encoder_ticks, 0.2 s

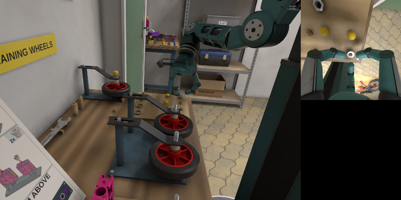R joints 89 13 76 37 -107 67, 148 -338 18, 0 0 -100, -87 -49 0, 29, tips 0 -23 136, 20 12 137, -20 11 137. Torso joints 835. Base. Camera 615 217 329, -46 -78 -43, -87 49 4
3062,2197,2916,2464,828,2812,29,0,-23,136,20,12,137,-20,11,137,835,0,0,2048

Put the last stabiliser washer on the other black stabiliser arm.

3062,2201,2882,2458,849,2792,30,0,-23,137,20,11,137,-20,11,137,835,0,0,2048
